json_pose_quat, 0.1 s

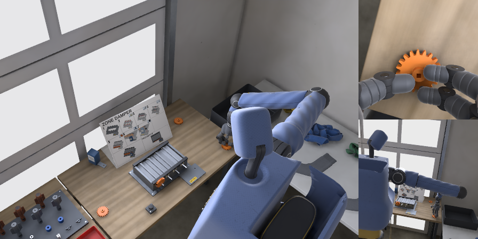R 463 -675 19, 0 0 -100, 98 21 0, 6, tips 0 -16 158, 15 15 160, -15 10 158. Base. Camera -164 689 1736, 42 -55 -72, -76 -64 5
{"arm": {"position": [0.463, -0.675, 0.019], "rotation": [0.000, 0.628, 0.779, 0.001], "gripper": 0.006, "thumb": [0.000, -0.016, 0.158], "index": [0.015, 0.015, 0.160], "middle": [-0.015, 0.010, 0.158]}, "base": [0.000, 0.000, 0.000]}

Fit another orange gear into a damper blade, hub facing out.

{"arm": {"position": [0.463, -0.675, 0.023], "gripper": 0.000, "thumb": [0.000, -0.012, 0.156], "index": [0.015, 0.010, 0.158], "middle": [-0.015, 0.009, 0.158]}}
